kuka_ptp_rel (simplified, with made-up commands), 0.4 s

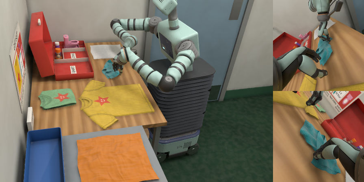R joints 86 55 -74 136 77 -110 130, 458 -86 793, 0 0 -100, 100 9 0, 0, tips 12 38 105, 17 42 105, 4 38 105. L joints 70 56 -39 111 113 -80 9, 511 81 858, -1 -8 -100, -24 97 -8, 38, tips 12 -14 105, 18 -65 105, 3 -65 106. Torso joints 121. Base. Camera 985 1469 1671, -34 -77 -55, -93 36 7

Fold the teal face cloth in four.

R: PTP_REL {A1 0.01, A2 0.00, A3 -0.01, A4 0.04, A5 0.02, A6 -0.04, A7 0.05}
L: PTP_REL {A1 2.14, A2 -10.08, A3 -0.26, A4 -12.73, A5 9.20, A6 -4.33, A7 -18.99}
L: GRIP(40.7)
L: SET_thumb({thumb_x 0.0, thumb_y 1.2, thumb_z 0.0})
L: SET_index({index_x 0.1, index_y -1.3, index_z 0.0})
L: SET_middle({middle_x 0.0, middle_y -1.2, middle_z 0.0})
